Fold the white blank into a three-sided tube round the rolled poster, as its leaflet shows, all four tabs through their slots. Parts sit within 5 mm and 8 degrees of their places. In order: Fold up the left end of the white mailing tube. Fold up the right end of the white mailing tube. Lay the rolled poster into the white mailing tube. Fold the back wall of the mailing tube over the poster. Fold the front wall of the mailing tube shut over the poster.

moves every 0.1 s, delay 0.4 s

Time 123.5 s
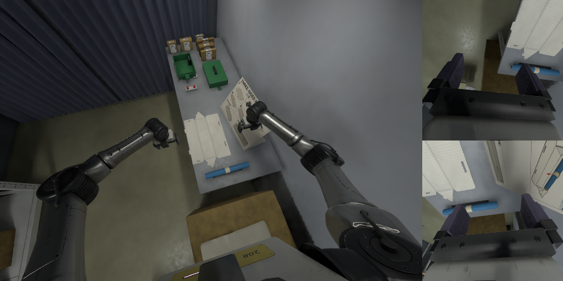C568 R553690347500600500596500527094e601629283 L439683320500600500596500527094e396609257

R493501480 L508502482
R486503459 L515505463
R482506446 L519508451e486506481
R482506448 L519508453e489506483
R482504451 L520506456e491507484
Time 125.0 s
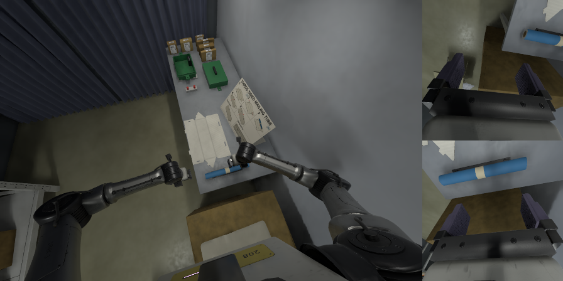C568 R536695294500600500596500527094e609640260 L459691272500600500596500527094e389619240

R494503447 L520507454
R495503446e502505475 L519506455
R496503446 L519507454
R497503447 L519507455
R497503447 L520507454e515520483
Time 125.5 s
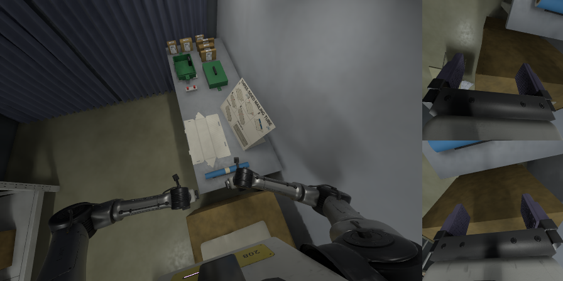C568 R532697267500600500596500527094e610644247 L469694249500600500596500527094e391628232

R497503446 L519507454e516519483
R497503450 L517506458e515517482
R498502468 L511504473e510511487
R499501488 L504501490
L500500501
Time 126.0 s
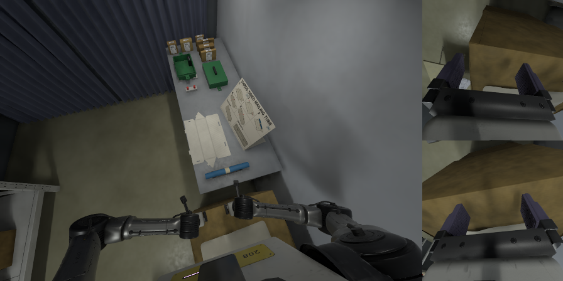C568 R529699239500600500596500527094e611647232 L479698225500600500596500527094e398638223

hold
hold
B502500497
B505500491
B510500483
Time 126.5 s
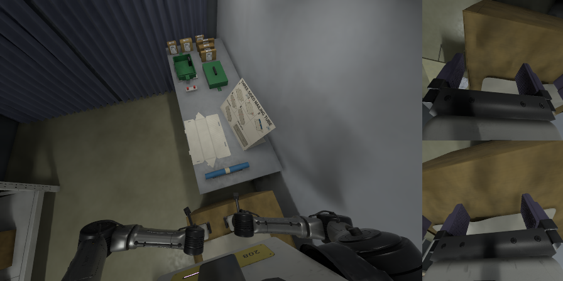C568 R529699228500600500596500527094e610648224 L483699216500600500596500527094e402643218

B514500476
B518501469
B523501462
B528502456
B532503450
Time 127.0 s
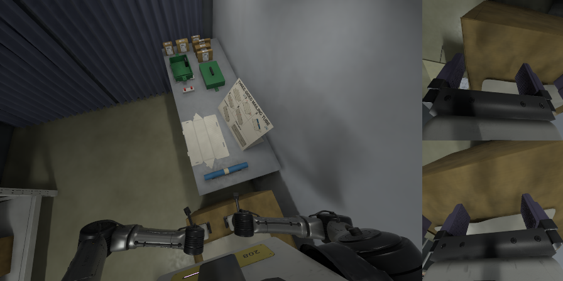C568 R529699228500600500596500527094e610647224 L483699215500600500596500527094e402643216

B536505444
B541507439
B545509434
B549512429
B552517424
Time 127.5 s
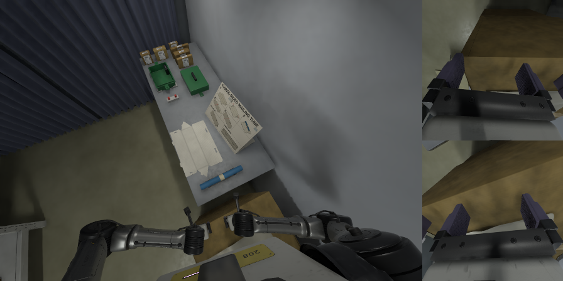C568 R529699228500600500596500527094e611647225 L483699215500600500596500527094e402643214

B555521421
B557525419
B559530416
B559534414
B559539412
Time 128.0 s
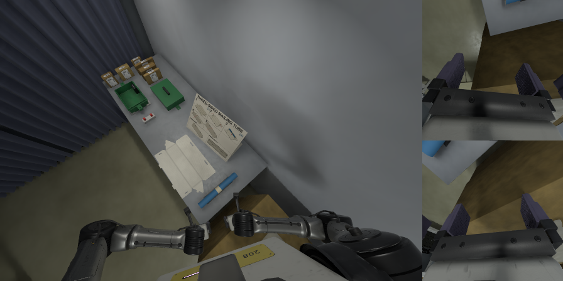C568 R529699228500600500596500527094e612647225 L483699215500600500596500527094e403643213

B556544411
B554547410
B551549411
B546552413
B541554414
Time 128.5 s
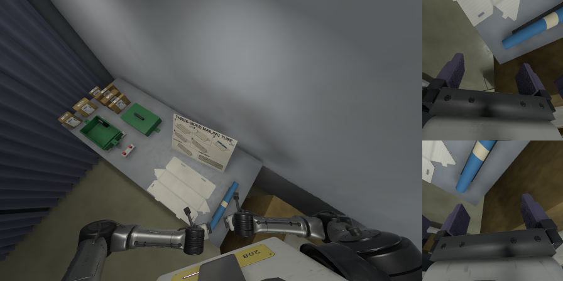C568 R529699228500600500596500527094e613647226 L483699216500600500596500527094e404643212

B536554416
B532554418
B527552422
B522550425
B517547429
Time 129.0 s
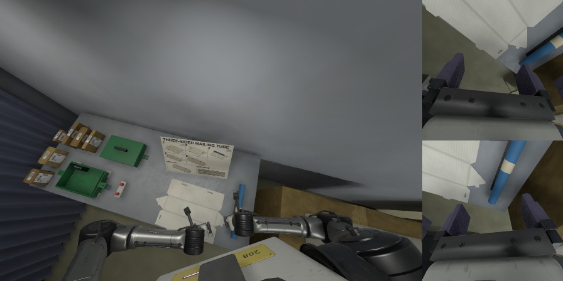C568 R529699228500600500596500527094e613647227 L483699215500600500596500527094e405643214

B514544434
B510540439
B507536445
B505531451
B504526457
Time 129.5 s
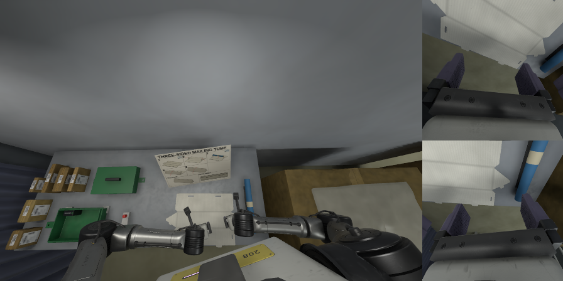C568 R529699228500600500596500527094e612647227 L483699215500600500596500527094e404643215

B502522463
B501518469
B500514476
B500509484
B500505491
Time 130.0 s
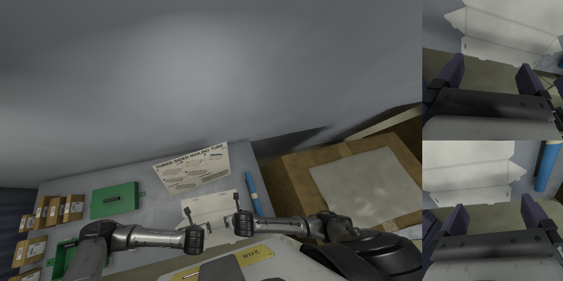C568 R529699228500600500596500527094e611647226 L483699215500600500596500527094e403643217

hold
hold
hold
hold
hold
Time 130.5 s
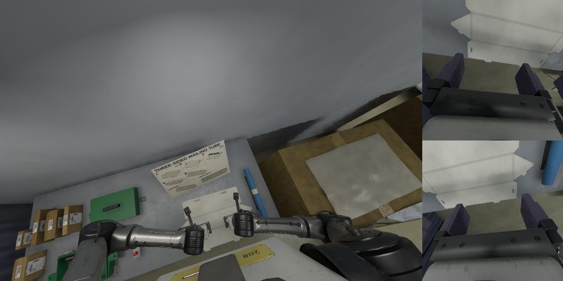C568 R529699228500600500596500527094e610647224 L483699215500600500596500527094e402643218

R509517502500501500500 L502517499501500500500
R519534505500503501500 L503535499502500501500
R526543506500503501500 L505544498502500501500e512509494
R525542506500503501500 L504543498503500500500e513509496
R523542507500503501500 L503542499503500500500e514509495
R523541505500503501500 L503542497502500501500e516510493
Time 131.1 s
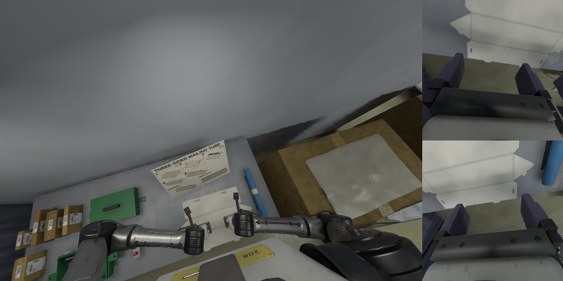C568 R530702228500600500596500526094e611647224 L483701216500600501596500527094e402643217

R524541505499503501500 L504542498502500501500e518510493
R523541506499503501500 L504542498503500500500e519510493
R522541506500503501500 L503540499e519510494
R519539505500503501500 L503537498502500500500e519509494
R512533503 L502530499
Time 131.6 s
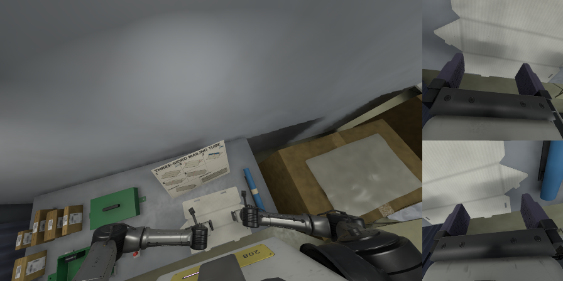C568 R542724231498600500598502521094e617643225 L485724215498600505596500527094e410648214

R505525502 L500522499
R500514500 L499512501
hold
R500500500
hold
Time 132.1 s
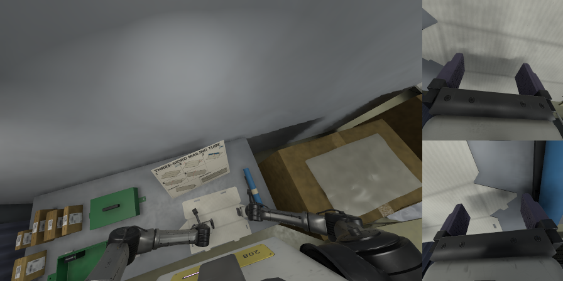C568 R552744234497600499599503516094e615645225 L487744214498600508596500527094e419653211

L500501500
L500503500
L500505500
L500505500
R500500501 L500505500
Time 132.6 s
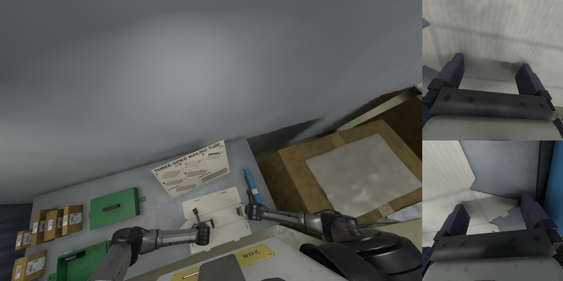C568 R552748234497600499599503516094e613646225 L487747214498600508596500527094e421654210

R499500503 L499503503
R499501506 L498503507
R499501507 L497502510
R499500508501500501500 L497502512
R499499506 L497503509
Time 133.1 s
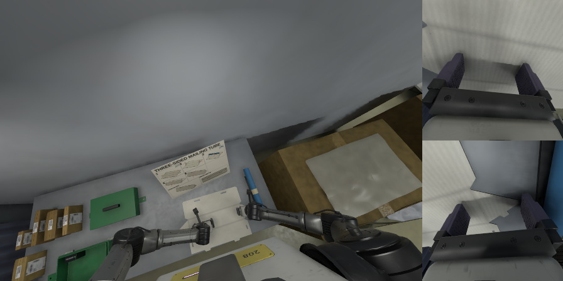C568 R552748234497600499599503516094e613646225 L487749214498600508596500527094e422654210

hold
hold
R501502499 L500504500496501499500
R502504497499501499500 L500505499492501498500e502499510
R501505497 L500505498
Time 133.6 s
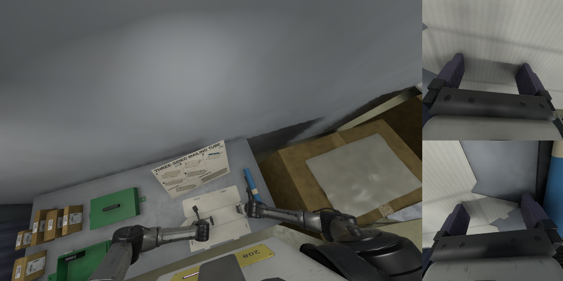C568 R552748237496600500599504516094e613646226 L486749217498600507596500527094e422654212

R500505498500500500500
R498503499 L500504498500501500500
R497502498
R495502498
R494501498
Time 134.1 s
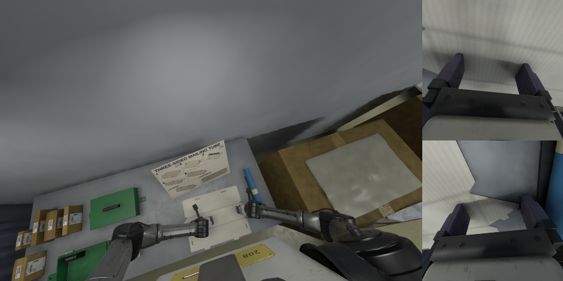C568 R552749236497600499599503515094e612647226 L486749217500600500596500526094e422653214

R494500498
R495498498498500501500
R496496498492500499500
R496495498486500497500e495501521
R496496499482500496500
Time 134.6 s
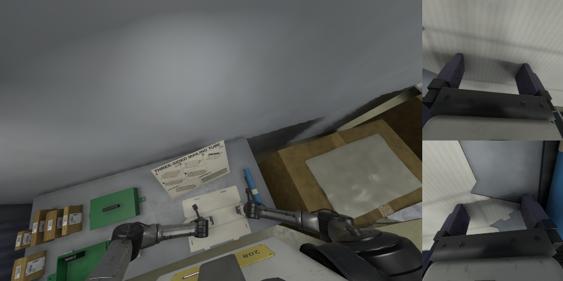C568 R551750236498600500599502516094e611647225 L486749217500600500596500526094e421653214

R495497499481499496500
R495496498481496497500
R496495496483492498500
R496493494488488503500
R497491493494486508500
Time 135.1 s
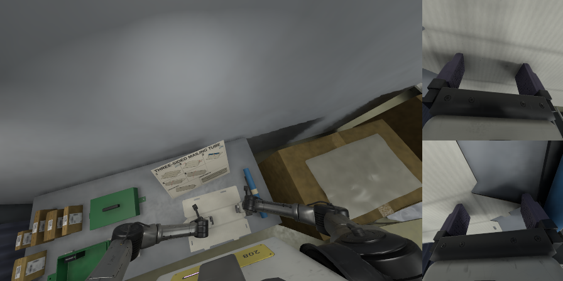C568 R551748236504598480599499516094e609648232 L486750216500600500597500526094e421653214

R496487495497490514500
R495484497498496518500
R492481498501503520500
R488480498506506518500
R482482497511508512500
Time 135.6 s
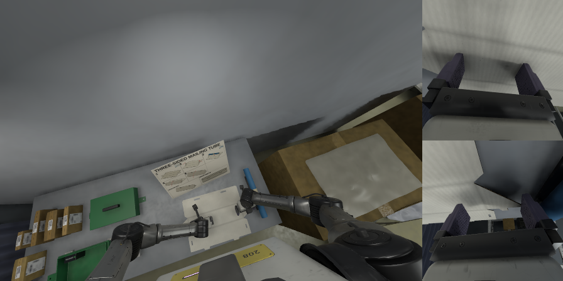C568 R551745233507592461594507532094e607648239 L486750216500600500597500526094e421653214

R478486495516509506500
R474489493518510504500
R473491493518508502500
R473496493513505499500
R471502493507502496500
